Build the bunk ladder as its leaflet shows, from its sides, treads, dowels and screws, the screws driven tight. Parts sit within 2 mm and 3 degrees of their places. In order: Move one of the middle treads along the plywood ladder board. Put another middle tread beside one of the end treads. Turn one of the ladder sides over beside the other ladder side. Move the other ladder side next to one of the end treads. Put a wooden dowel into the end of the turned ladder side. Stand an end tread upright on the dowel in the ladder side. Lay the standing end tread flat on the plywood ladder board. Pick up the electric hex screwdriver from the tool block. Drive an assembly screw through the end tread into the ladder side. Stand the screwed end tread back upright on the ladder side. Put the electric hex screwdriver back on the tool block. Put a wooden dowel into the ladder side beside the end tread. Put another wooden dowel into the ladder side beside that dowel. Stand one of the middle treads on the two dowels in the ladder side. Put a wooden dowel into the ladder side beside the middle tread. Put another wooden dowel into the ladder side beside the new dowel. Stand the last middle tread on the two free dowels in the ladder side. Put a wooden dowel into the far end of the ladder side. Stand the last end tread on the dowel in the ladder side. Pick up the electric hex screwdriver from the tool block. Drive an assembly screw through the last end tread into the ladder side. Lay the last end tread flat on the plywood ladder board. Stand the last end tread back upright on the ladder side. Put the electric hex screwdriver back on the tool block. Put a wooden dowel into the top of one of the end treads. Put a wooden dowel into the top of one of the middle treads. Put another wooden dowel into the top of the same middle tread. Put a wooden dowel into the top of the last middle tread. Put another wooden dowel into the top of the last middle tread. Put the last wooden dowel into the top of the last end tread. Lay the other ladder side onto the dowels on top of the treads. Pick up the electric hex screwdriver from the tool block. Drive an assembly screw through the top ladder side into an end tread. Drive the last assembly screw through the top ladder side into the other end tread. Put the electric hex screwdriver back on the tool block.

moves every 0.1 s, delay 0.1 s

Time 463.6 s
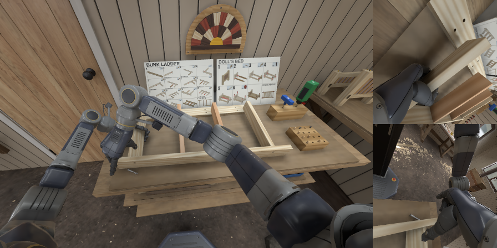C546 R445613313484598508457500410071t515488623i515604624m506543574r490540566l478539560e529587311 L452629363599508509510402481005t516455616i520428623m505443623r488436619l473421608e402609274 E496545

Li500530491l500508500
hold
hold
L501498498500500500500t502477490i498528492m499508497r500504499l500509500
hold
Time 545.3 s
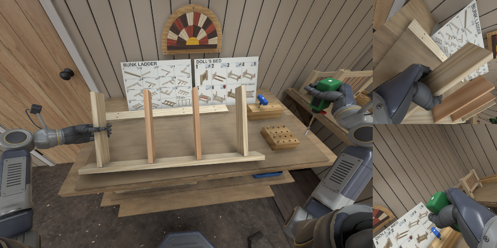C546 R613568362454523586579465551000t517534624i521548615m505538612r490544614l473558607e588628263 L417607347598508516517433428035t516477622i521424624m505431624r489425621l473408608e395615251 E496545

R472508498496497482500 L498513518484500499500e491481524
R471508497496497482500 L498514517484500499500e493480525
R470510496497497481500 L498516516484500499500
R469510496497497481500 L498517515484500499500
R468511495497497482500 L498518513484500499500
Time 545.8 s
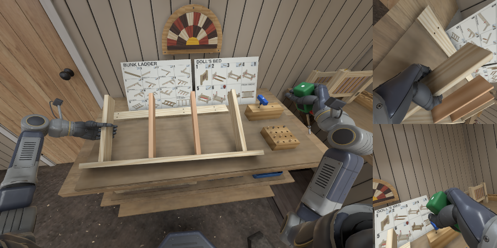C546 R597575361462542582560444557000t517534624i521548615m505538612r490543614l473558607e583631260 L416617357599509514515413452035t516477622i521424624m505431624r489426621l473408608e392605264 E496545

R466511493497496482500e491506492 L498517512485500500500
R465511492497496482500e491506492 L498516509487500500500
R465511492497496482500e490506494 L499513507489500500500
R463511491497496482500e488506494 L499510505491500500500
R461511490497495482500e487506494 L500507503494500501500
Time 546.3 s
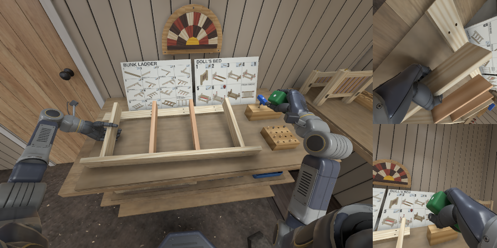C546 R579582358474557577535431563000t517534624i521548615m505538612r490543614l473558606e576635255 L416627364599510511512404476035t517477622i521423624m505431624r489426620l473408608e394597277 E496545

R460512488497495482500e487506494 L500503501497500501500
R459512487497495482500 L500500499
R456511486497495482500
R454511485497494482500 Lt501452478r501509498
R452512483497493483500
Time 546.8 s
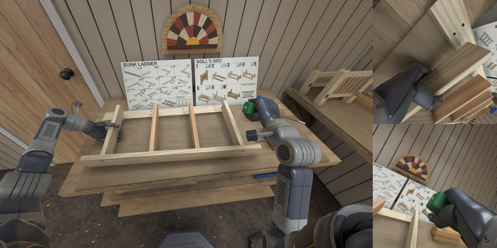C546 R556589352488568573504427568000t517534624i521548615m505538612r490543614l473558606e568638251 L416629364599510511512403481035t518477622i521423624m505431624r489426620l473408608e395596279 E496545

R452512482497493484500
R452511481497492484500
R452510481497492485500
R452509480497492486500e504498511
R453509480497491487500e507497518
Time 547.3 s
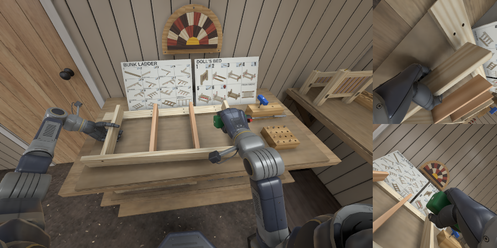C546 R530596342499573568474434570000t517534624i521548615m505538612r490543614l473558606e563638251 L416629364599510511512403481035t517477622i521423624m505431624r489426620l473408608e395596279 E496545

R454508479497491488500e507497526
R453508478497490490500e505494532
R453507477497490490500e502493538
R454507477497489491500e497490539
R454507476497488492500e492490538
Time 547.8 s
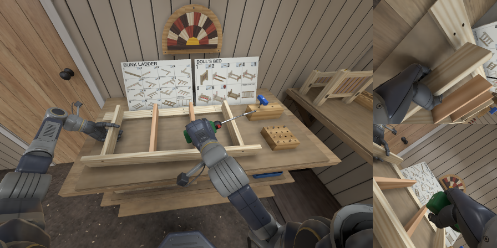C546 R504601331503576565449445566000t517534624i521548615m505538612r490543614l473558606e564635267 L416629364599510511512403481035t517477622i521423624m505431624r489426620l473408608e395596279 E496545

R454507475498488493500e487489534
R454507474498487494500e483489530
R455508474497486494500e481489526
R456508474497486495500e480491522
R457508473498485497500e481492516
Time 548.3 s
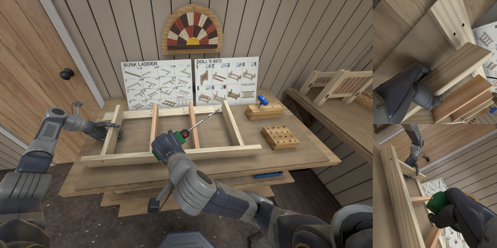C546 R478606318497578562428455553000t517534624i521548615m505538612r490543614l473558606e554629281 L416629364599510511512403481035t517477622i521423624m505431624r489426620l473408608e396596279 E496545

R458510471498485498500e483494511
R458510471498484498500e485495509
R459511471499483499500e488496505
R461513470499483501500e491498502
R463515469499483502500e494500500
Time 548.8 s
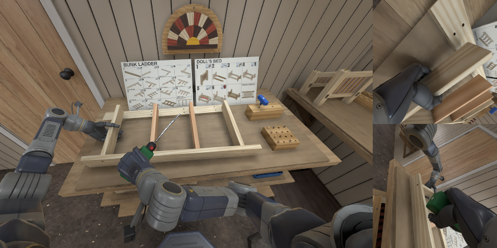C546 R454613303482580557414459531000t517534624i521548615m505538612r490543614l473558606e546627285 L416629364599510511512403481035t517477622i521423624m505431624r489426620l473408608e396596279 E496545

R464517469498482502500e496500499 Lm500514495r500508499
R466519469498482503500e498501498
R468521468499482505500e502503496
R470524468499482506500e504504495
R473526468499482507500e504504494
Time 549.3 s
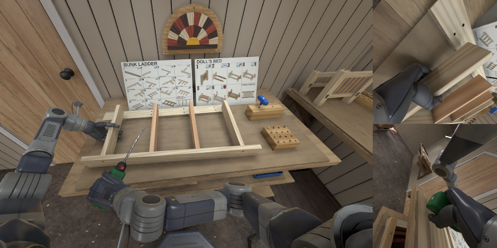C546 R434624286461580545411455503000t517534624i521548615m505538612r490543614l473558606e545627283 L416629364599510511512403481035t516476622i521423624m504431624r489425621l473408608e396596279 E496545

R475529469498483507500e505505494
R477531469498483508500e503504494
R480533468498484509500e503505492
R483535469498485509500
R484535471498485509500
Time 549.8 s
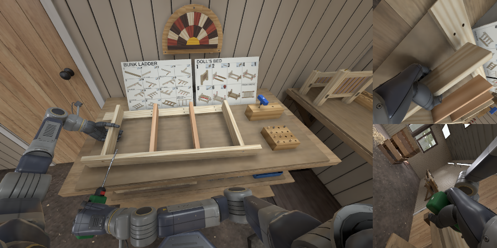C546 R419641269439575527420443478000t517534624i521548615m505538612r490543614l473558606e546630279 L416629364599510511512403481035t516476622i521423624m504431624r489425621l473408608e396596279 E496545

R486532475498487508500
R490523487499490506500
R494512498499494504500
R497502505
R500498505500499501500
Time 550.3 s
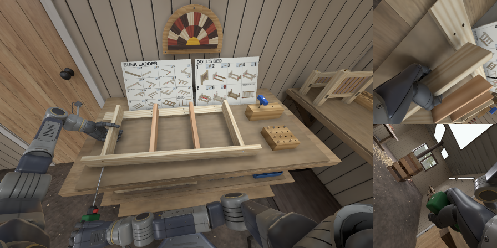C546 R412654261428568513432435467000t517534624i521548615m505538612r490543614l473558606e543630278 L416629365599510511512403481035t516476622i521423624m504430624r489425621l473408608e396596279 E496545

R501497503
hold
hold
hold
R501498499501500500500
R501496501
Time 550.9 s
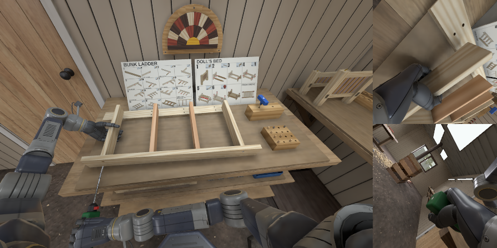C546 R412654262428568513433434466000t517534624i521548615m505538612r490543614l473558606e543630279 L416629365599510511512403481035t516476622i521423624m504430624r489425621l473408608e396596279 E496545

R501493504502499500500
R501493506
R501495506
R501497504
R501498503
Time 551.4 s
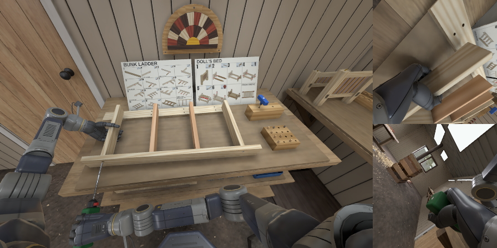C546 R412652265427567513433435465000t517534624i521548615m505538612r490543614l473558606e542628283 L416629364599510511512403481035t516476622i521423624m504430624r489425621l473408608e396596279 E496545

R501498503
R501498503
R501498502
hold
hold
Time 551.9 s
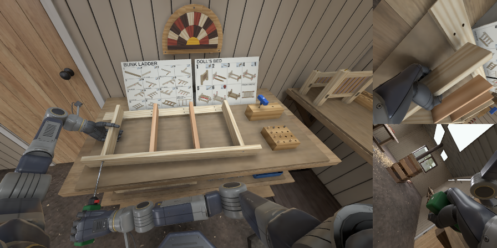C546 R412651267427567513433435465000t517534624i521548615m505538612r490543614l473558606e542627284 L416629364599510511512403481035t516476622i521423624m504430624r489425621l473408608e396596279 E496545

hold
Lt502452479r501509498l499500500
hold
R502498499
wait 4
R501498499500500499500
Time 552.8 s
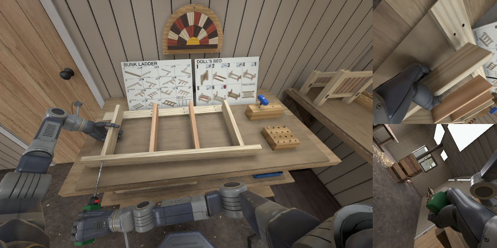C546 R412651267427568513433435465000t517534624i521548615m505538612r490543614l473558606e542627284 L416629364599510511512403481035t516476622i521423624m504430624r489425621l473407608e396596279 E496545

R501497500499500499500
R501495500498500500500
R501494500498500500500
R501493500498500499500
R501493500497500499500
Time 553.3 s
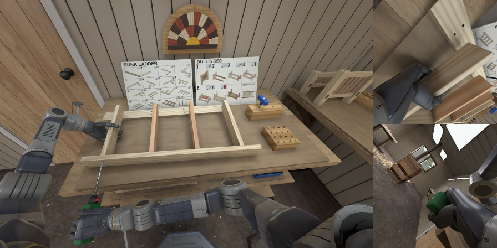C546 R412649268428569510432434468000t517534624i521548615m505538612r490543614l473558606e542625287 L416629364599510511512403481035t515476622i521423624m504430624r489425621l473407608e396596279 E496545

R502493499497500500500
R502493499497500500500
R501492499497500500500
R501492499497500499500
R502492499497500499500
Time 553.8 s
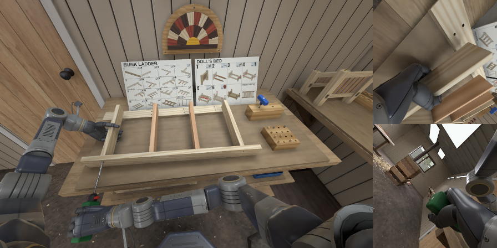C546 R412647268428570506432432472000t517534624i521548615m505538612r490543614l473558606e542623289 L416629364599510511512403481035t515476622i521423624m504430624r489425621l473407608e396596279 E496545

R502493500497500500500
R501496499
hold
hold
R502498499
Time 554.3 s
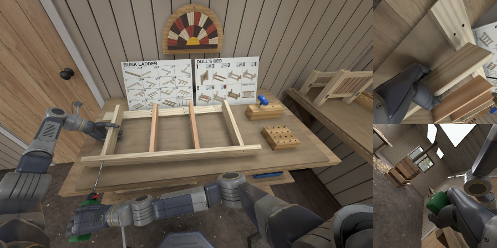C546 R412645268428570503432431474000t517534624i521548615m505538612r490543614l473558606e542622290 L416629364599510511512403481035t515476622i521423624m504430624r489425621l473407608e396596279 E496545

hold
hold
hold
hold
R501499500 L501497497
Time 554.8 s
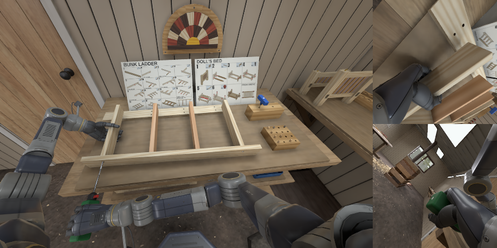C546 R412645268428570503432431474000t517534624i521548615m505538612r490543614l473558606e542622290 L416629364599510511512403481035t515476622i521423624m504430624r489425621l473407608e396596279 E496545

R501499501500499500500
R501499502 L502497496
R501499503500499500500 L502496495
R501499502 L502496495
R501499504499499500500 L502497495
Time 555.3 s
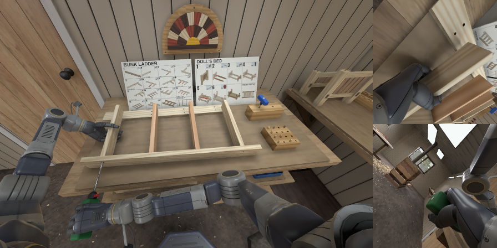C546 R412645269428569502433431473000t517534624i521548615m505538612r490543614l473557606e541621292 L416628363599511511512403481035t516476622i521423624m505430624r489425621l473407608e395597277 E496545

R500499506 L502497494
R500499507499499500500 L502497494
R500500507 L502498493
R501499508 L502498494499500500500
L502498494499500499500
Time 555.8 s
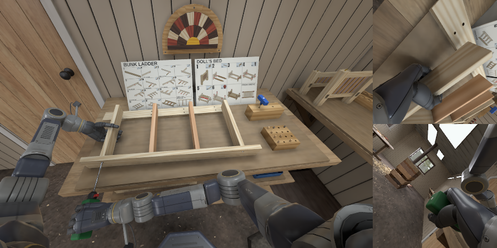C546 R412646269428569502433431472000t518534624i521548615m505538612r490543613l474557606e541621292 L416628363599510511512403481035t517475622i522422624m505430624r489425621l473407608e395597277 E496545

R500499508498499500500
R500499507 L502498494500501499500
hold
L502498494499500499500
L502498495499500499500
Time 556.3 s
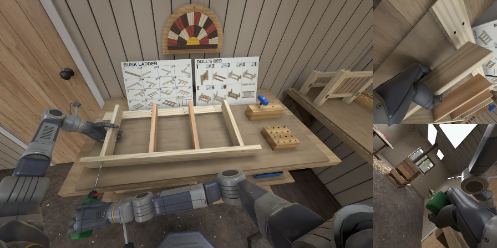C546 R411646269428569502433431473000t518534624i521548615m505538612r490543613l474557606e541621292 L416628363599509511511403480034t517475622i522422624m505430624r489425621l473406608e395598277 E496545

R501499507 L501499495499500498500
L502498495
L502498495500500499500
R500498506 L502497495500501498500
hold
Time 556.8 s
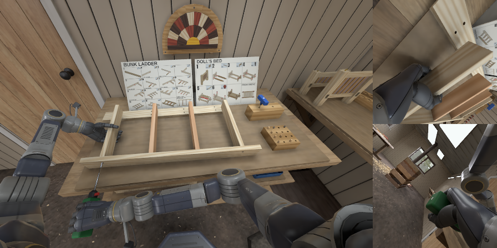C546 R411646270428569502433431473000t518534624i521548615m505538612r490543613l474557606e541620293 L416628363599506510508402480034t517475622i522422624m505430624r489426621l473406607e396598277 E496545

hold
hold
R501499505
R501499505
R501498505
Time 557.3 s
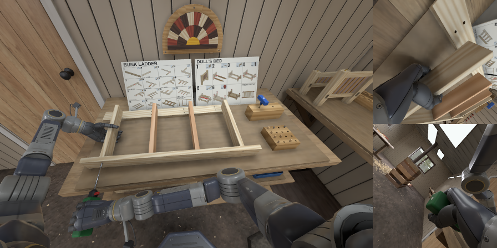C546 R411646270428570502433431473000t518534624i521548615m505538612r490543613l474557606e541619293 L416628363599506510508402480034t517475622i522422624m505430624r489426621l473406607e396597277 E496545

hold
R501498505
hold
hold
R500498506
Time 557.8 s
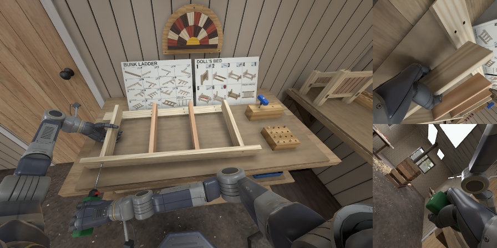C546 R412646271428570502433431472000t518534624i521548615m505538612r490543613l474557606e541619293 L416628363599506510508402480034t517475622i522422624m505430624r489426621l473406607e396597277 E496545

hold
Lm501515495r499508498l500501501
hold
hold
R501498505 Ll500505502
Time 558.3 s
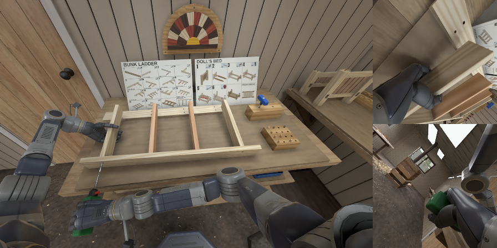C546 R411646271428570502433431473000t518534624i521548615m505538612r490543613l474557606e541619294 L416628363599506510508402480034t517475622i522422624m506430624r489426620l473406607e396597278 E496545

R501498506
hold
Lt500454479l501500500
hold
hold
